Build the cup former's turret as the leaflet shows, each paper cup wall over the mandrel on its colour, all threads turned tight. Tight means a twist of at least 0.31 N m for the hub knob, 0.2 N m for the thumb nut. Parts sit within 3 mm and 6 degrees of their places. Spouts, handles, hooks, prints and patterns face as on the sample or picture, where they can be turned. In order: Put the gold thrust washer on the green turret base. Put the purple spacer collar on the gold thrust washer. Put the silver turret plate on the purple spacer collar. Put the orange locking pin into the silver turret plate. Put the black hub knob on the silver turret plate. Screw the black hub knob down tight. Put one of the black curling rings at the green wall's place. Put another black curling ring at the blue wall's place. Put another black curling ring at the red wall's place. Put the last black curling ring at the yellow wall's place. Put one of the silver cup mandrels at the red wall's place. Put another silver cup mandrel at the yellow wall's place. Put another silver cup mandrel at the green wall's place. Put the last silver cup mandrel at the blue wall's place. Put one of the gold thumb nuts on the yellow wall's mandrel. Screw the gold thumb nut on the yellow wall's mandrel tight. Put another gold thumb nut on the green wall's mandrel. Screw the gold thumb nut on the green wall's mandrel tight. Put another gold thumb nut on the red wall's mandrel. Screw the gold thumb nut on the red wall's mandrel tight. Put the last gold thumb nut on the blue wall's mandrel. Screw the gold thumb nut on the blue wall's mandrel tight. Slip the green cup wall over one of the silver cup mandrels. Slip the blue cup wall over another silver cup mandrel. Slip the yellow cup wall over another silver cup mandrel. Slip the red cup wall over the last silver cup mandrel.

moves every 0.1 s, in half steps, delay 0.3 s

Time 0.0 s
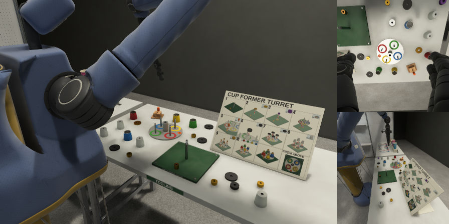C525 R470589559499600501424499566153t500408677i515590678m485590678e532486470

R496498500
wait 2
Re506498503
Re509494507
R496500500e509492507
Re511494507
Re511492509
Re513488510
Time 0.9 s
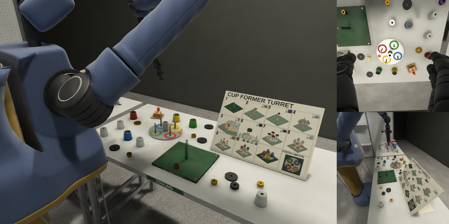C525 R470589559499600500425499566153t500408677i515590678m485590678e533485471

Re513486512
Re513486512
Re512486514
Re514486514
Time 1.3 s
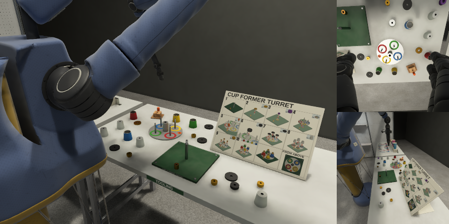C525 R470589559499600500424499566153t500408677i515590678m485590678e534482473

Re514484514
Re512484514
Re512486514
R498498500e512486514
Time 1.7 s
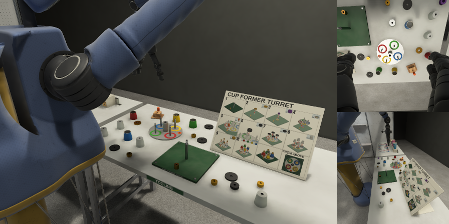C525 R470589559499600500425499566153t500408677i515590678m485590678e536478476

Re512484514
Re512484514
Re510486513
Re510486513
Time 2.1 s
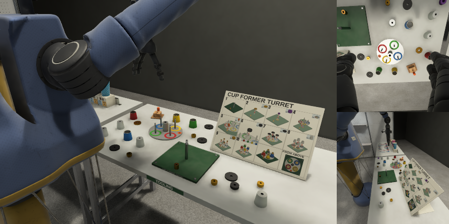C525 R471589559499600500425499566153t500408677i515590678m485590678e538474479

Re510486513
Re509486511
R496496500e509490509
Re507494507
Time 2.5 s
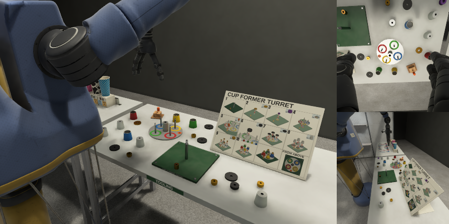C525 R470589559499600500425499566153t500408677i515590678m485590678e539470482

Re507496505
hold
Re504498500
hold
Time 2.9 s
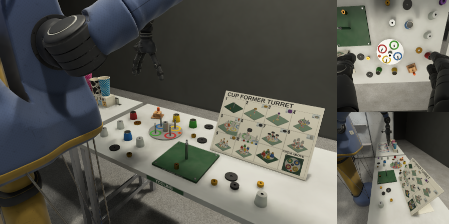C525 R470589559499600500425499566153t500408677i515590678m485590678e540467485

hold
hold
hold
hold
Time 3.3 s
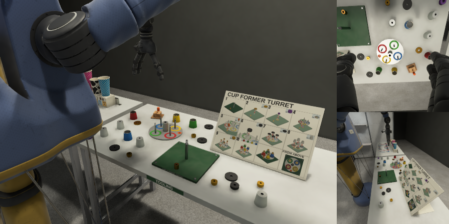C525 R470589559499600500425499566153t500408677i515590678m485590678e541466486

B494506503
B483515509
B471525515
B463532520
B458537522
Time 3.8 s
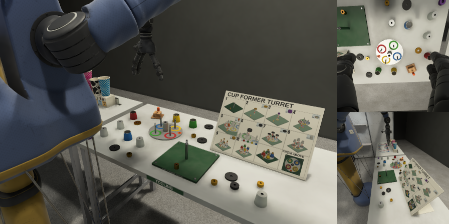C525 R469590559499600500424499565153t500408677i515590678m485590678e539466486

R496496500 B456538523
B460535521
B466529518
B477520512
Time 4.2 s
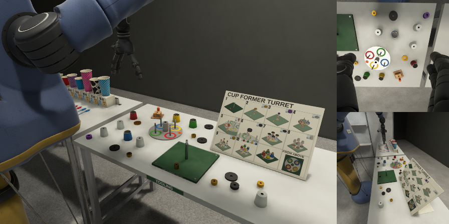C525 R438589561500600500420499561153t500408677i515590678m485590678e517465492

B488510506
hold
hold
hold
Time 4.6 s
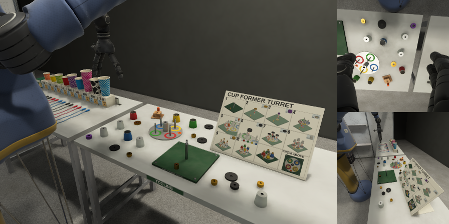C525 R417589561500600500418500557153t500408677i515590678m485590678e497466495

hold
hold
hold
hold
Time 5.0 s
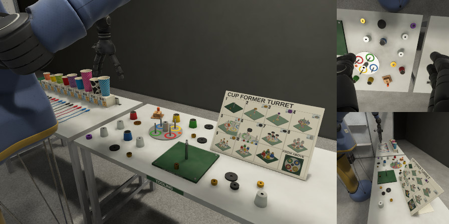C525 R418589561499600500418499557153t500408677i515590678m485590678e496466495

hold
hold
hold
hold
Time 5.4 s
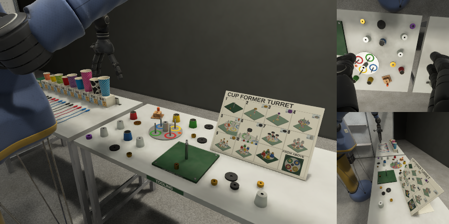C525 R417589561499600500418499557153t500408677i515590678m485590678e495466496

hold
hold
hold
hold
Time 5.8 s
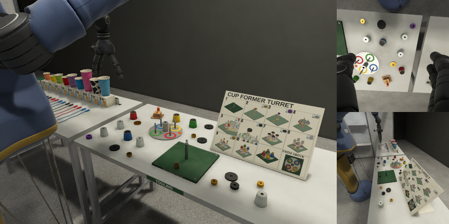C525 R417589561499600500418499557153t500408677i515590678m485590678e495466496

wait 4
R498504502t500507500i500494500m500494500
R501510506t500512500i500488500m500488500
R503516510500498500500t500511500i500489500m500489500
R504518513t500509499i500490499m500490499
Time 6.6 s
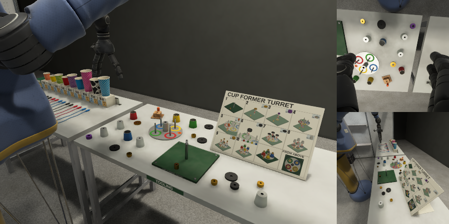C525 R417589561499600500418499557153t500408677i515590678m485590678e495466496

R506526517500496500500t500507499i500490499m500490499
R507532521t500506500i500489500m500489500
R509540523500496498500t500506500i500488500m500488500
R511544526500496498500t500507500i500488500m500488500e499528520
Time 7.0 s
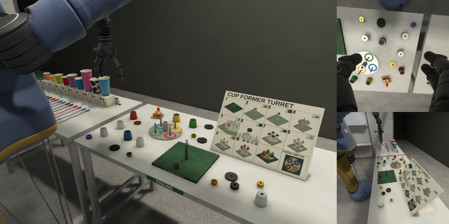C525 R419593564499600500417499556130t500423677i515575678m485575678e496468497

R512546530502496500500t500508500i500488500m500488500e500530518
R514546530502496500500t500508500i500488500m500488500
R514548530502494500500t500508500i500488500m500488500
R514548530t500509500i500488495m500488495
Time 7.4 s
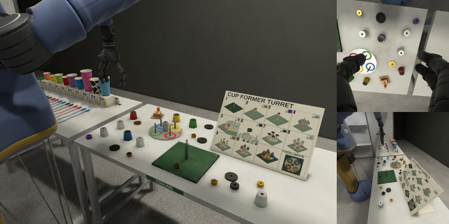C525 R422602569500600500416500554107t500431677i515560678m485560678e495474501

R514548530500496498500t500509500i500488489m500488489
R512548530500496498500t500510500i500488484m500488484
R512548530502494500500t500510500i500496493m500496493e495532522
R514548530502494500500t500512492i500497493m500497493
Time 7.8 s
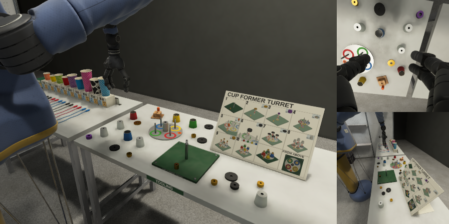C525 R426613576499600500414499551081t500441677i515545675m485545675e496481506

R514546530t500512487
R514548530500496498500t500511485i500500499m500500499
R514548532t500506498i500498499m500498499
R512548530502496500500t500498503i500500499m500500499
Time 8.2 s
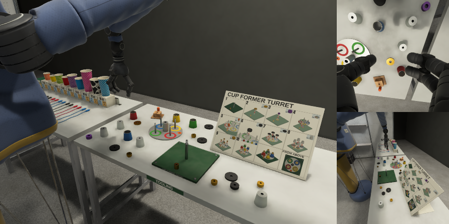C525 R429624582499600500412499547058t500456673i515536663m485536663e494487510

R514548530502494500500t500500498i500499499m500499499
R515548528t500501497i500499500m500499500e489534521
R512548530502496498500t500504497i500497499m500497499
R512548530502494498500t500501496i500501500m500501500
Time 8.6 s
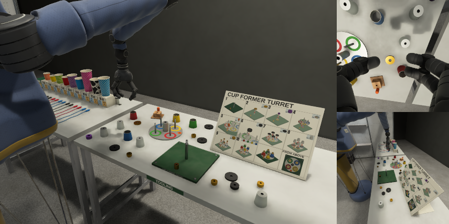C525 R433635589499600500411500545051t500461667i515535661m485535661e493496515

R514548530i500501500m500501500
R514546532500496500500
R514548530500496500500
R514548530502496498500e485538520
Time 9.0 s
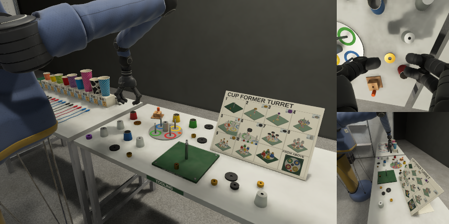C525 R437646595500600500409500541047t500465661i515534660m485534660e491503519

R513546526502496498500e483534520
R511544526502496500500e483538520
R509542521502496500500e486534516
R508538517e488536515
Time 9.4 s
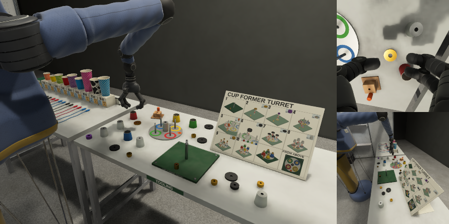C525 R440657602500600499408500539048t500464659i515535661m485535661e488511524

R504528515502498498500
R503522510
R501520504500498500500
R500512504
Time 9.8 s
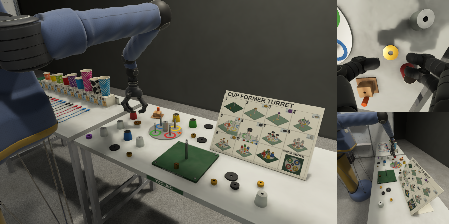C525 R443666607500600500407500536048t500464659i515535661m485535661e485517527

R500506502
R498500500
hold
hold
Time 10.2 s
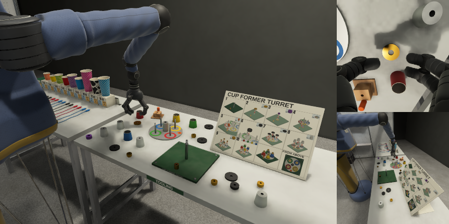C525 R443670608500600500406500535048t500464659i515535661m485535661e484521528

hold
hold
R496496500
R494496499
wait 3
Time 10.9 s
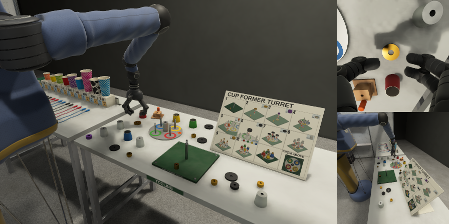C525 R443670608500600500406500535048t500464659i515535661m485535661e484521528

R500502496
R503510494
R507522495
R509532493
R505536495
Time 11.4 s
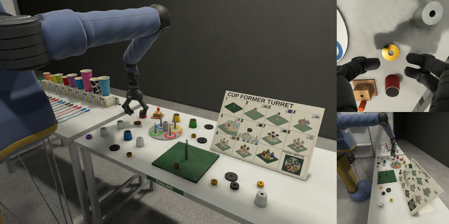C525 R443670608500600500406500535048t500464659i515535661m485535661e484521528

R502534496e495526505
R498526498
R496516500
R498506500
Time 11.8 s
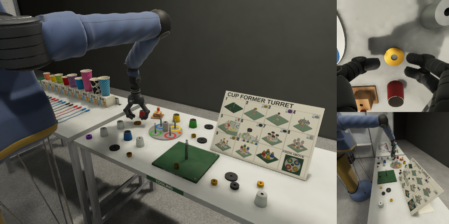C525 R445677607500600500406500535048t500464659i515535661m485535661e484526528

hold
R498498498
hold
hold
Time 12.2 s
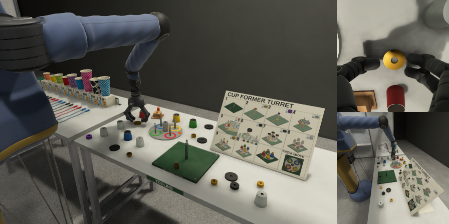C525 R445681607500600500406500535048t500464659i515535661m485535661e484528529

R498502500
R498504500
R498506500
R498506500
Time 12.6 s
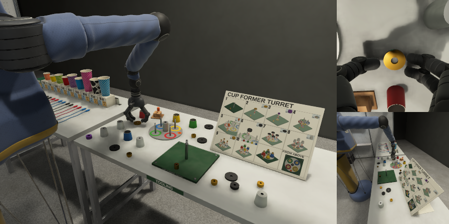C525 R445681607500600500406500535048t500464659i515535661m485535661e484528529

R498506500
R498506500
R498506500
R496506500
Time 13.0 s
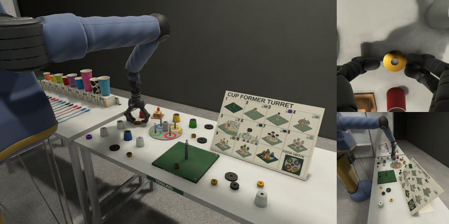C525 R445683607500600500406500535048t500464659i515535661m485535661e483530529

R496504500
R498506500
R498498500
Rm500501501
